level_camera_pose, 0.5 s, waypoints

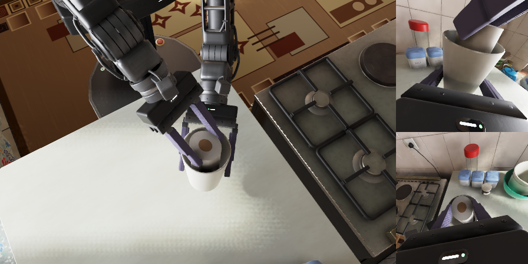R 14 627 240, 54 72 -44, -63 0 -77, 56. L 13 742 233, -13 37 -92, -99 0 13, 90. Camera 936, 0 92 40, 100 0 0
R503657310554572456437500423056 L503686308487537408401500513090

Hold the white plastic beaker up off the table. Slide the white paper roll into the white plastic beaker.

R503656310554572457437500423082 L503687308487536408401500513086
